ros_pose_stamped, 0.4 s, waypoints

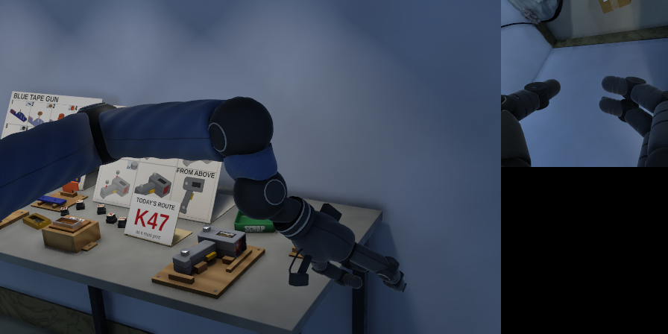R 588 -690 1009, 49 -52 -70, 49 83 -28, 52, tips 0 -44 172, 15 30 160, -15 31 160. Camera -247 -885 1520, 84 41 -34, 42 -91 -5
pose: {position: {x: 0.5883, y: -0.6895, z: 1.0088}, orientation: {x: 0.191, y: 0.903, z: -0.220, w: 0.317}}
gripper: {position: 0.0523}
thumb: {thumb_x: 0.0000, thumb_y: -0.0444, thumb_z: 0.1719}
index: {index_x: 0.0152, index_y: 0.0303, index_z: 0.1605}
middle: {middle_x: -0.0152, middle_y: 0.0305, middle_z: 0.1602}

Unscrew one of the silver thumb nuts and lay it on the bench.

pose: {position: {x: 0.5901, y: -0.6840, z: 0.9992}, orientation: {x: 0.281, y: 0.889, z: -0.146, w: 0.332}}
gripper: {position: 0.0323}
thumb: {thumb_x: 0.0000, thumb_y: -0.0287, thumb_z: 0.1582}
index: {index_x: 0.0152, index_y: 0.0253, index_z: 0.1604}
middle: {middle_x: -0.0152, middle_y: 0.0260, middle_z: 0.1598}
